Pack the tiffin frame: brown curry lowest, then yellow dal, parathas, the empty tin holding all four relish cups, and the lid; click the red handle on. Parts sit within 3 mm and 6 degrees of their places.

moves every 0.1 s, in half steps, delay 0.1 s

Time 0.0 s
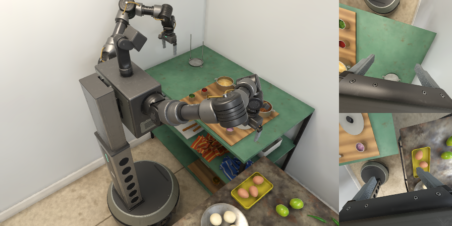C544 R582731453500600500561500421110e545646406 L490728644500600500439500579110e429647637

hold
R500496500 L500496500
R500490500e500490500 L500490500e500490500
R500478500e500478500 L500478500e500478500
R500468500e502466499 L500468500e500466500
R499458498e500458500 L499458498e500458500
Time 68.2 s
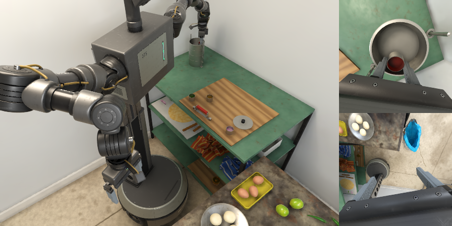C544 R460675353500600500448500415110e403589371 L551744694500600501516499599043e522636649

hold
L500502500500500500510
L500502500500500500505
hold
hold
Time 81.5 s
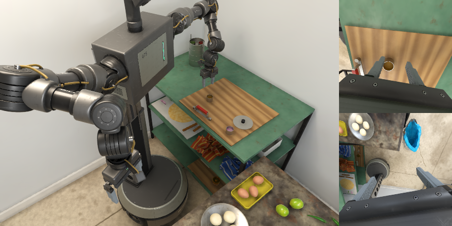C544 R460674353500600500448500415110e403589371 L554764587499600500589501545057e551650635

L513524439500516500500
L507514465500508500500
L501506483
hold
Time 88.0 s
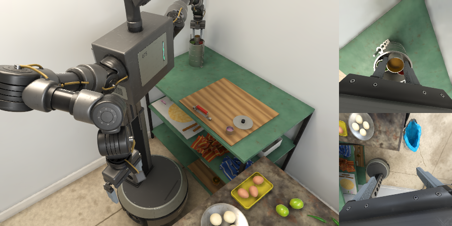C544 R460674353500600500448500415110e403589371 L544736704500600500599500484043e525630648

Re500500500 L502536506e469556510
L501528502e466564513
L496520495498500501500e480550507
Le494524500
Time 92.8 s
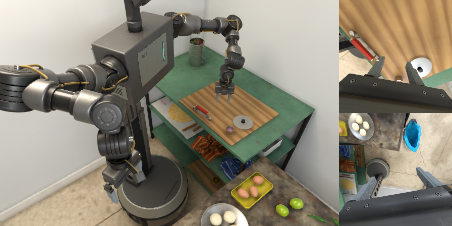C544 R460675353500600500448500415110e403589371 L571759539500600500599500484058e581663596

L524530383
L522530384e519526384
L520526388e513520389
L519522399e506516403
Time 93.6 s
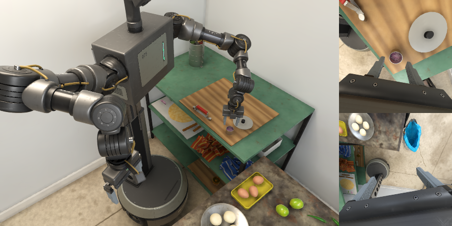C544 R460675353500600500448500415110e403589371 L577768502500600500599501484058e586672556

L500500500
hold
hold
L500512500
L500528500
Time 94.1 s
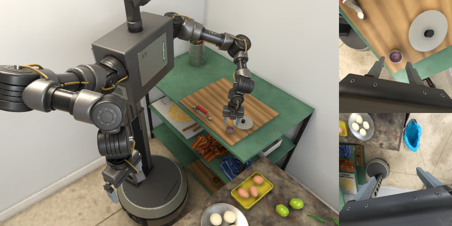C544 R460674353500600500448500415110e403589371 L578768501500600500599500484058e586672555

L500542500
L500548500499500498500
L501544502
L500534500
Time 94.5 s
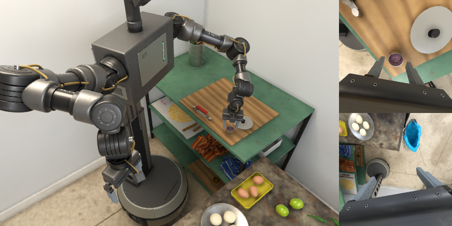C544 R460675353500600500448500415110e403589371 L578775501500600500599500484058e584677554

L500520500
hold
hold
L500500500500500500480
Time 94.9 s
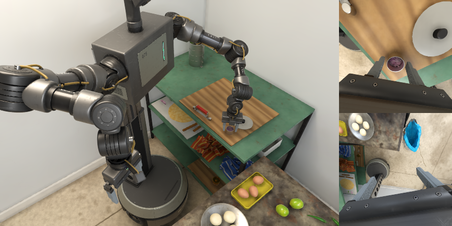C544 R460675353500600500448500415110e403589371 L578780501500600500599500484058e583679554

hold
hold
hold
hold
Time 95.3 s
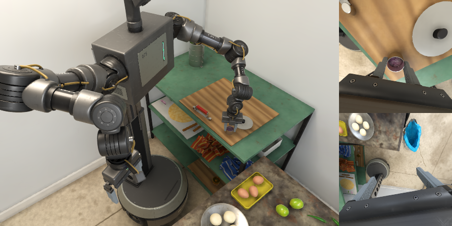C544 R460675353500600500448500415110e403589371 L578780501500600500599500484043e583679554

L500500500500500500493
L500500500500500500504
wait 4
L498480504
L496460511
L491446539
L486446570
L479452599e506462597
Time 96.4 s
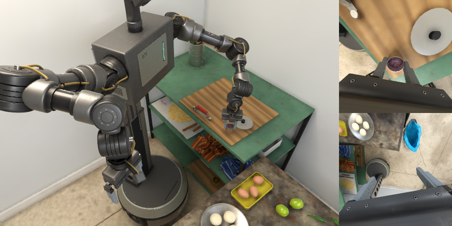C544 R460675353500600500448500415110e403589371 L577774504501600500599499484043e584676558

L476458610e499462606
L474464614e490464608
L474466614
L475466613
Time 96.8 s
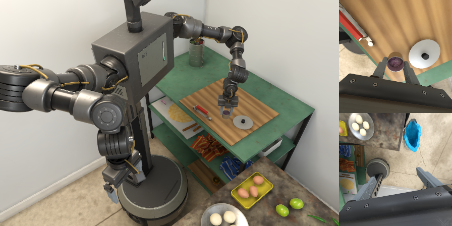C544 R460674353500600500448500415110e403589371 L573765524501600499599499484043e585669578

L474466614
L474464614
L475464616
L474464614
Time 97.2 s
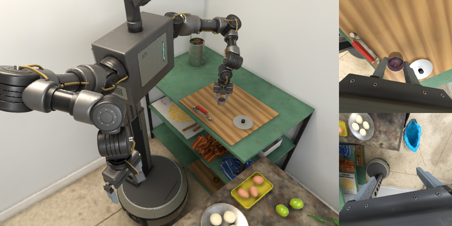C544 R460675353500600500448500415110e403589371 L569758546501600500599499484043e578662600

L474466614
L475466613
L475466613
L475464613
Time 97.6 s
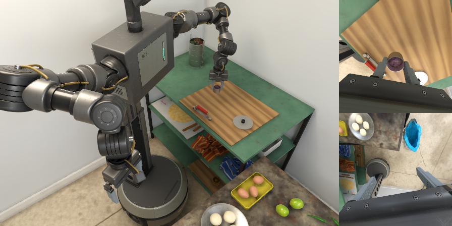C544 R460674353500600500448500415110e403589371 L564751569500600500599500484043e565653623

L474464614
L474464617
L474466614e381442564
L475466613e385446550
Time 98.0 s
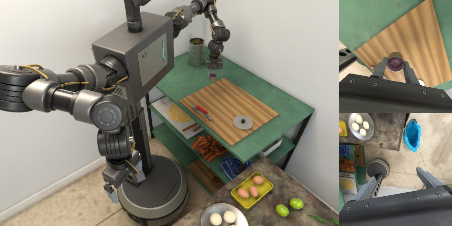C544 R460674353500600500448500415110e403589371 L560745591500600500599500484043e545641640

L474466611e385452540
L475464613e393454528
L474464614e395458521
L475464613e408460513
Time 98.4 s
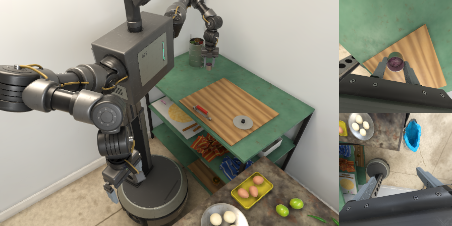C544 R460675353500600500448500415110e403589371 L556738613500600499599500484043e522631649

L475464616e414464507
L475466613
L475466613
L475464616
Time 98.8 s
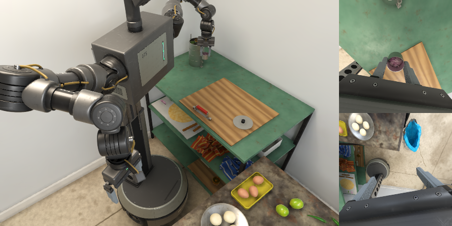C544 R460675353500600500448500415110e403589371 L551731635500600499599500484043e505624651

L475464613
L474464614
L475466613
L475472616e497490497
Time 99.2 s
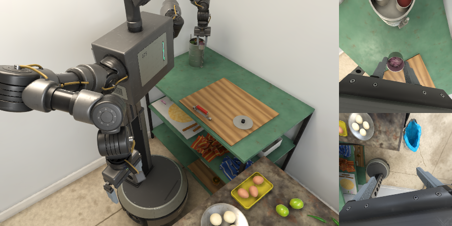C544 R460675353500600500448500415110e403589371 L547724658500600499599499484043e498618650

L475482613e508502501
L478504603
L480524588
L490536556
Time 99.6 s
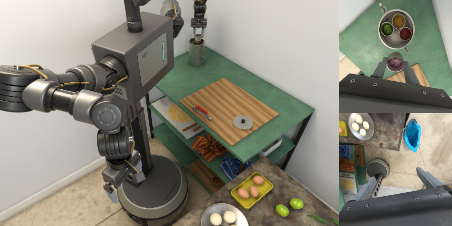C544 R460674353500600500448500415110e403589371 L542720680500600499599499484043e498617650

L493536529
L498524510
hold
hold
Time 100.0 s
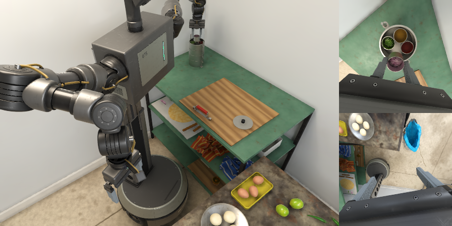C544 R460674353500600500448500415110e403589371 L541727688500600499599500484043e502622651

hold
hold
L500516500
L500530497501500502500
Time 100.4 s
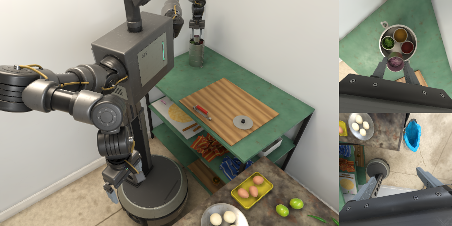C544 R460675353500600500448500415110e403589371 L541727687500600500599500484043e502623651

L500534497
L502530499
L500530500
L500534500
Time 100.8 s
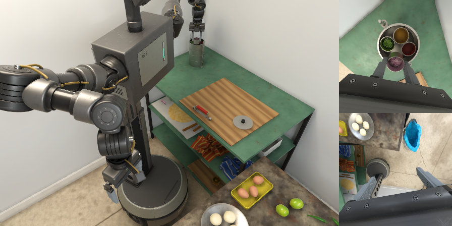C544 R460674353500600500448500415110e403589371 L541733687500600500599500484043e504626652

L500540500
L500544500
L500538500
L500528500
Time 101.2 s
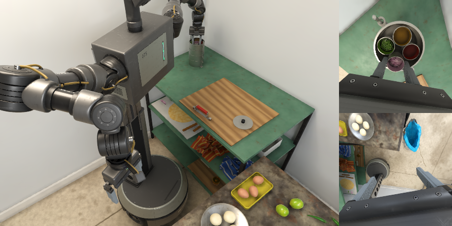C544 R460674353500600500448500415110e403589371 L541741687500600500599500484043e506631652

hold
L499504498
hold
hold
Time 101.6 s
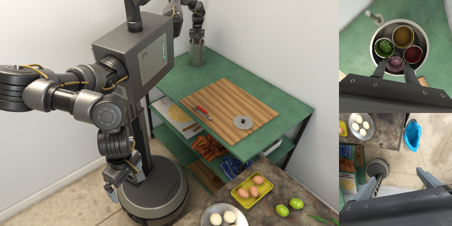C544 R460674353500600500448500415110e403589371 L541744687500600500599500484043e507634652

hold
L500500500500500500510
L500500500500500500505
hold
hold
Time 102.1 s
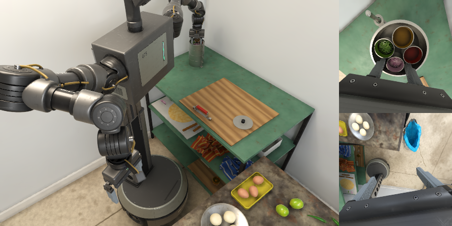C544 R460674353500600500448500415110e403589371 L541744687500600500599500484053e507634652

hold
hold
L500488500
L500464500
L500432497
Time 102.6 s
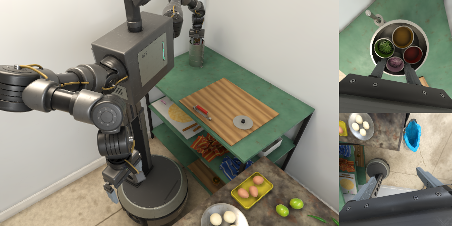C544 R460674353500600500448500415110e403589371 L541744687500600500599500484048e507634652

L502404493e474438494
L511406470500500500496
L524436432
L538476402
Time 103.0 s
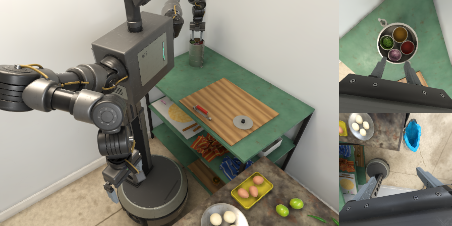C544 R460674353500600500448500415110e403589371 L542728685500600501599500484045e502623651

L544506389
L546524387
L544532389
L544534389e532530504
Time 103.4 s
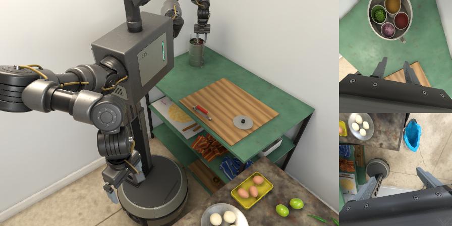C544 R460675353500600500448500415110e403589371 L549727665500600501599500484044e501620651

L544532389e544532502
L544532389e552532500
L543532387e561534498
L544532389
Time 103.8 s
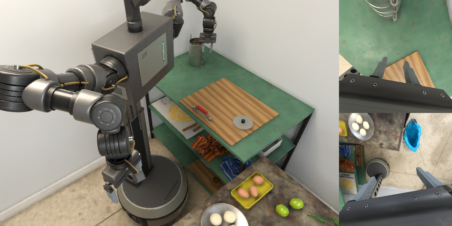C544 R460674353500600500448500415110e403589371 L557733643500600501599500484044e510626651

L543532390
L543534390
L543532390
L543532387
